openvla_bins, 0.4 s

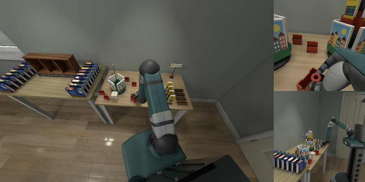R -24 50 989, -52 34 78, 41 -70 58, 8, tips 15 30 124, 15 61 125, 6 43 70. Base. Head -19 50. Camera 873, 0 -64 -77

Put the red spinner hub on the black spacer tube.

105 64 121 128 123 123 0 128 128 128 128 128 128 128 128 125 128 128 128 128 128
